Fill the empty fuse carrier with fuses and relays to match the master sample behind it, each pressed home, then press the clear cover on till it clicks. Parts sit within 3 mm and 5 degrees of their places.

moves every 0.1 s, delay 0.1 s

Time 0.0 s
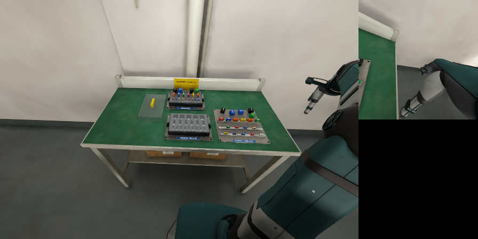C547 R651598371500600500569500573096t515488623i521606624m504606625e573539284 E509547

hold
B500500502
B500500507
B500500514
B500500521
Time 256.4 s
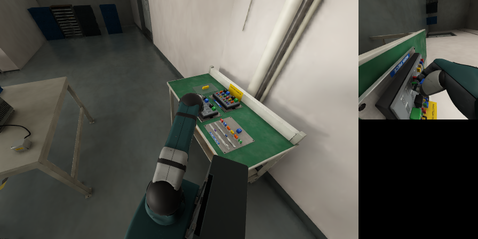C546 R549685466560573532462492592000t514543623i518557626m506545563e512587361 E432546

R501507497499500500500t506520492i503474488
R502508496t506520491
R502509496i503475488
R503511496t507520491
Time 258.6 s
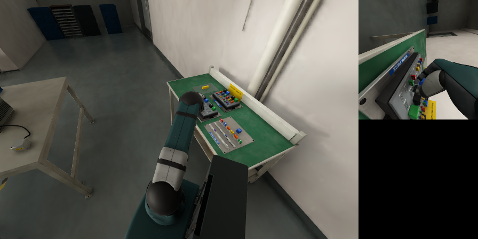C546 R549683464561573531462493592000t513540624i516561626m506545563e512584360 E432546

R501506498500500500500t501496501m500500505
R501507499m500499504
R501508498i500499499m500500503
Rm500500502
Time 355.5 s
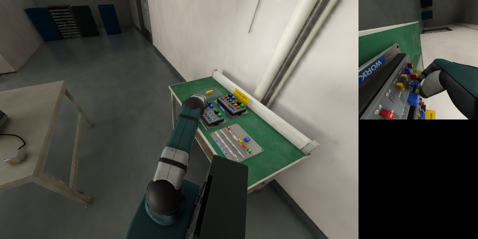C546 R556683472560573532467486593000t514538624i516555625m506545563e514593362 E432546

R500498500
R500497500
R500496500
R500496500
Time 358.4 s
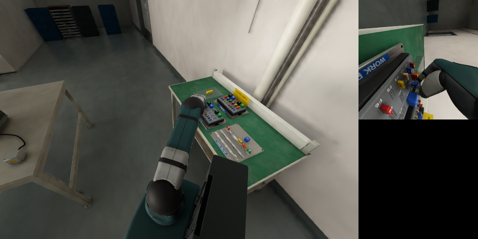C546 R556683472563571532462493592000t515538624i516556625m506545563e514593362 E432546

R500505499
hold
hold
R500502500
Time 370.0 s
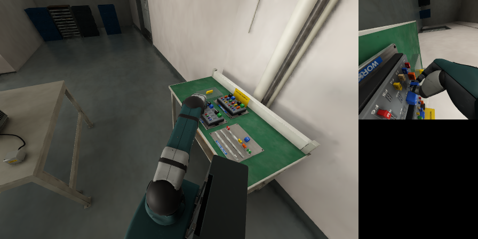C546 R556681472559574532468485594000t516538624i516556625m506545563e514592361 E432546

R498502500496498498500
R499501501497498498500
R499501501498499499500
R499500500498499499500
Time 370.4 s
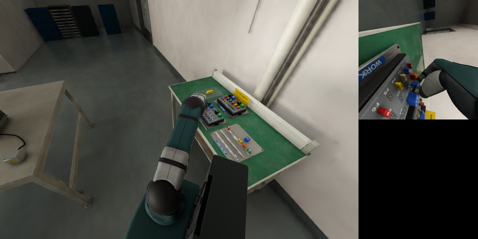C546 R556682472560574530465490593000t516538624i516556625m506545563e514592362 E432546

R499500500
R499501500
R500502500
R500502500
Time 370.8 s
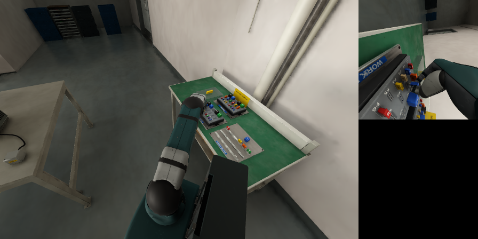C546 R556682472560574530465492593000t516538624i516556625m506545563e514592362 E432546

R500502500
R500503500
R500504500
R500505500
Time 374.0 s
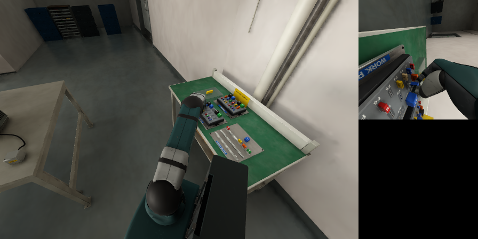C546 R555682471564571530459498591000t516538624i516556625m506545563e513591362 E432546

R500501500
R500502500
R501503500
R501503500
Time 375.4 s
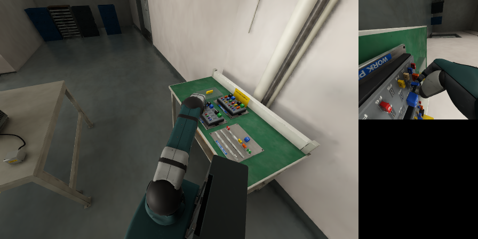C546 R556683471564571530459498591000t515538624i516556625m506545563e514592362 E432546

R500498500
R500497499
R500496499
R500496500
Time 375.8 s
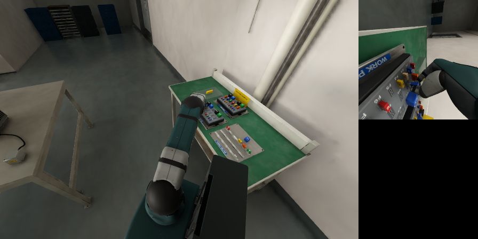C546 R555682471564571530459499591000t516538624i516556625m506545563e514591362 E432546

hold
hold
hold
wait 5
R500501500501501501500
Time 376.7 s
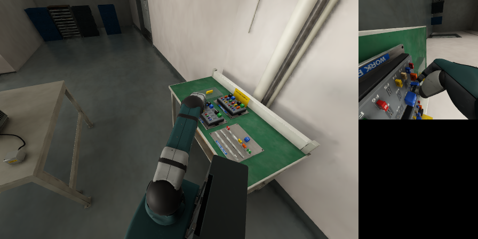C546 R555681471564571530459499591000t516538624i516556625m506545563e513591362 E432546

R499502500502501502500
R498502500502501502500
hold
R499501500
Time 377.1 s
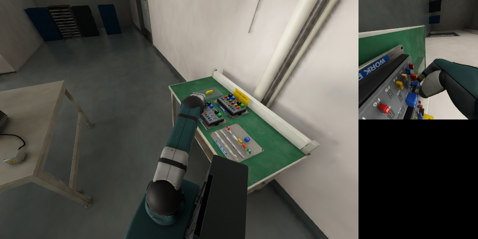C546 R555682471563572530461496592000t516538624i516556625m506545563e513591362 E432546

Rt502517494
R500502500
R500502500
R500502500
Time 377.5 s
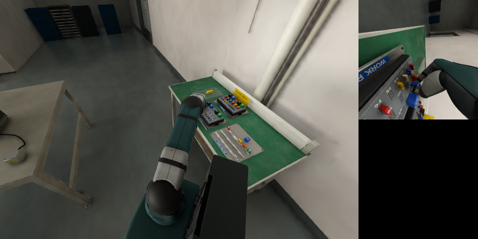C546 R555682471563572530461496592000t515537624i516555625m506545563e513592362 E432546

R501503499500501501500
hold
R501503500500500500500
R501503500
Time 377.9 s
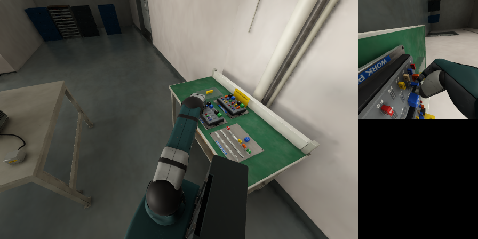C546 R555683471562572530461495592000t515537624i516555625m506545563e514592362 E432546

hold
hold
hold
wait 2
R501503500t505527488i506472486
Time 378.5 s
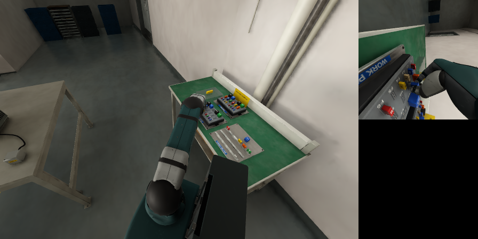C546 R555683471563572530461495592000t515537624i516555625m506545563e514593362 E432546

R502505500t506535482i508465479
R502507499t506536481i508464478
R502508499
R501508499
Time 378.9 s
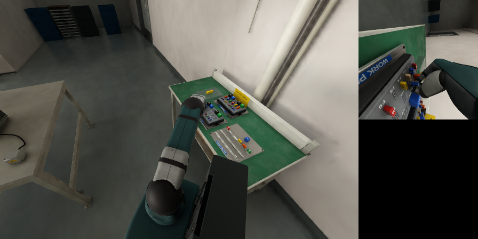C546 R556684471563572530461495592000t515538624i516555625m506545563e514594363 E432546

R501509499
R502511499
R502512499499500500500
R502513499
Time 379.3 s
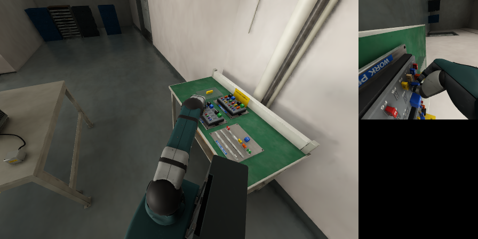C546 R556685472563571531461494592000t514539624i516555625m506545563e514595363 E432546

R502513499
R502512499t506536481
hold
hold
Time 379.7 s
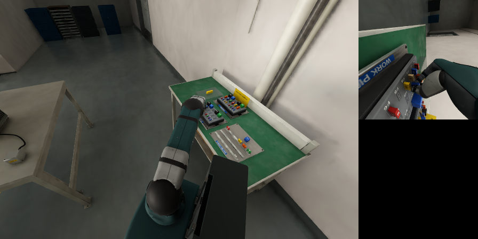C546 R556686472563571531461494592000t514539624i516555625m506545563e514595363 E432546

hold
hold
R501505499t503519493i504480492
R501500500t500499500i500499500
R501500500t500498500i500502500
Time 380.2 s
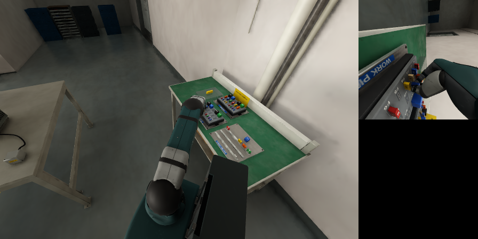C546 R556686471563572530461495592000t514538624i516556626m506545563e514594363 E432546

Rt500496500i500504500
Rt500495500i500505499m500500502
Rt500495500i499505499m500500504
R500497500t501497500m500499504
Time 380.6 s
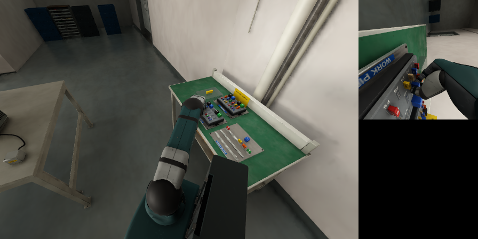C546 R556686471563572530461495592004t514534624i516560625m506545564e514595362 E432546

R499495500i499502500m500499507
R499492501m500500504
R500490500t501498500i500504501m500501504
R500484498i500502500m500500502
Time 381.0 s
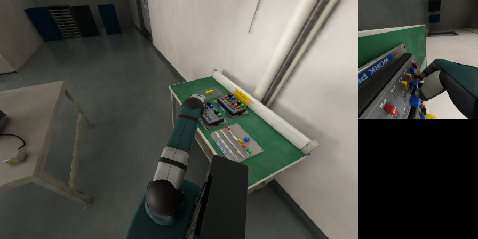C546 R556684471563572530461495592006t515532624i515563625m507544570e514592362 E432546

R499480495i500501500m500500502
R495481484498500501500m500500502
R492484473497500501500m500500502
R491490466497500501500
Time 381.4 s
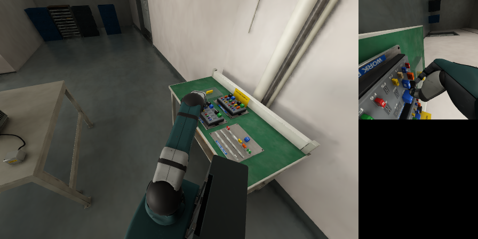C546 R554676466562573529461496592009t515530624i515564625m507544572e512581358 E432546

R491496464496500501500
R491499467496500501500
R493500474
R497501485
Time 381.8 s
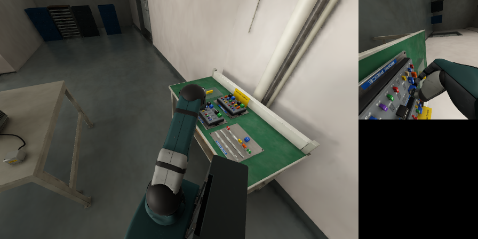C546 R550674452562574526461500592009t515530624i515564625m507544574e511570352 E432546

R500500495
hold
R500500500499500500500
hold
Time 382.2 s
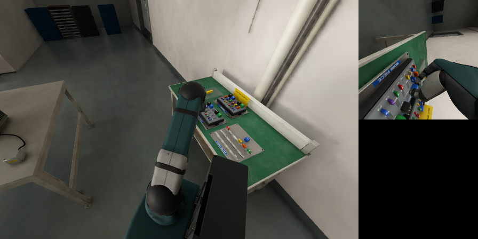C546 R549674449562575525461500592009t515530624i515564625m507544574e511569352 E432546

hold
hold
B503500497
B507500490
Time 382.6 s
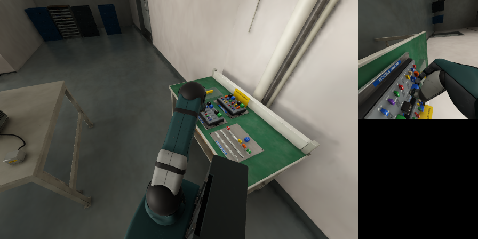C546 R549674449561575525461501592009t515530624i515564625m507544574e510569352 E432546

B512500483
B517500476
R501500500 B523499470
B528499463
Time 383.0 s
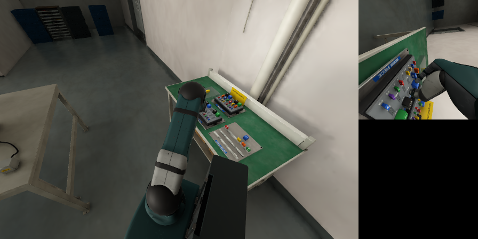C546 R549674449562575525461501592009t515530624i515564625m507544574e511569352 E432546

R500501500 B532499458
B536498453
B540498446
R500500500 B544498442
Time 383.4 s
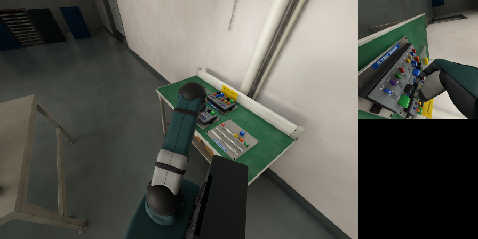C546 R550674449562575525461501592009t515530624i515564625m507544574e511569352 E432546

B547497437
B550497433
R501500500 B553496430
R500500500 B556496426
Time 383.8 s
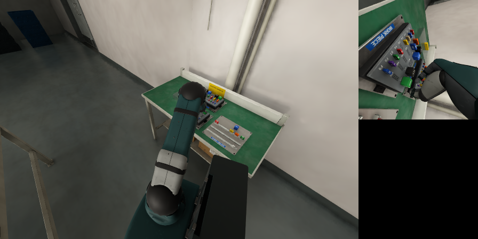C546 R550674449562575525461501592009t515530624i515564625m507544574e511569352 E432546

B558496424
B560496422
B561495419
B562495418
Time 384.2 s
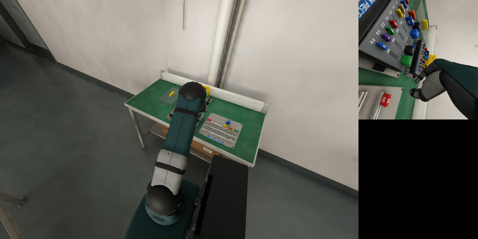C546 R550674449562575525461501592009t515530624i515564625m507544574e511569352 E432546

R501500500500501501500 B562495418
B562495418
R501500500500500500500 B561495419
B561495421
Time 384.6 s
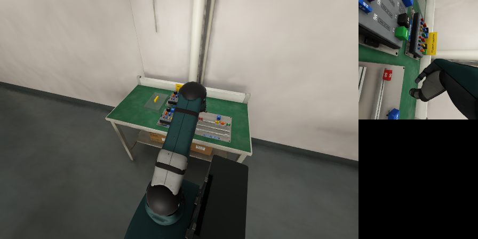C546 R550674449561575524462501593009t515530624i515564625m507544574e511569352 E432546

B560495422
B558495424
B555495428
R500500500 B553496431
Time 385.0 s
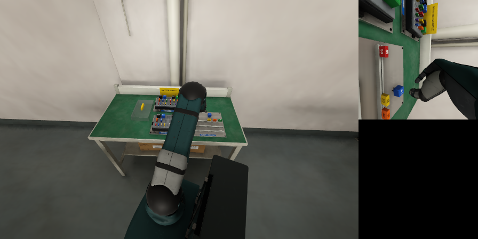C546 R550674449561575525462501592009t515530624i515564625m507544574e511569352 E432546

B550496435
B547496439
B544497444
B540497450
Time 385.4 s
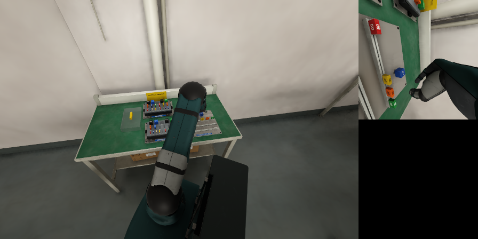C546 R550674449561575525462501592009t515530624i515564625m507544574e511569352 E432546

B535497455
R500500500 B531498461
B526498469
B522499475
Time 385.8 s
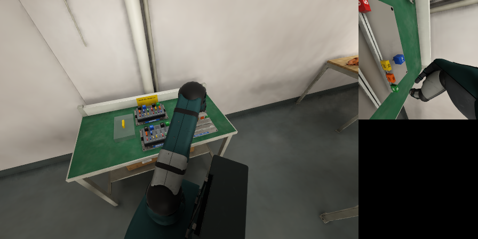C546 R550674449561575525462501592009t515530624i515564625m507544574e511569352 E432546

B517499482
R500500500 B512499488
R500500500 B507499492
hold
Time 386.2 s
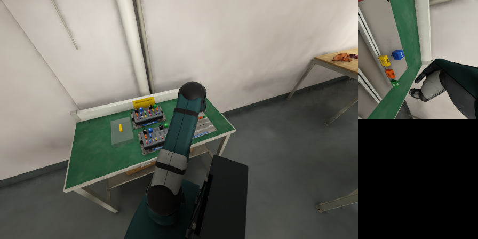C546 R550674449561575525462501592009t515530624i515564625m507544574e511569352 E432546

R500500500
hold
hold
hold
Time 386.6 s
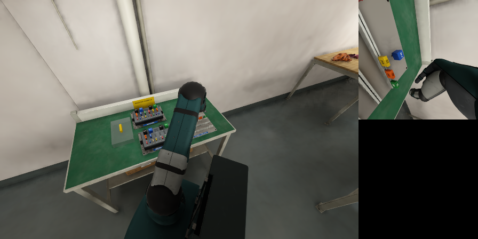C546 R549674449561575525462501592009t515530624i515564625m507544574e511569352 E432546

hold
hold
hold
hold
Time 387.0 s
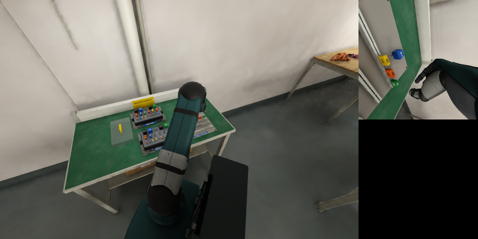C546 R549674449561575525462501592009t515530624i515564625m507544574e511569352 E432546

R502510501
R504520502
R505525502501500499500
R505524502
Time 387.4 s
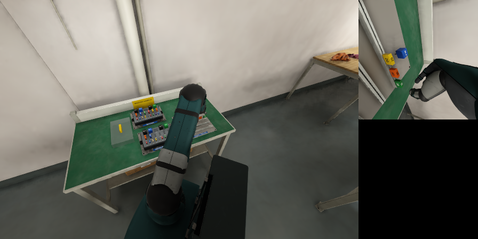C546 R551681450562575525462501592009t515530624i515564625m507544574e512574355 E432546

R504519501501500499500
R503513501
R501507501
hold
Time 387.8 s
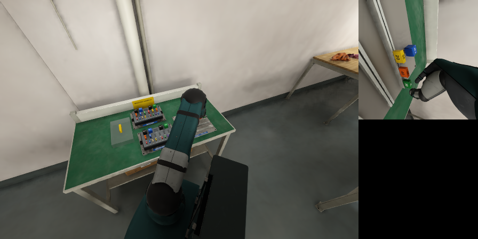C546 R552688450562574525462500593009t515530624i515564625m507544574e514579357 E432546

hold
hold
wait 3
R499504499
R499509499
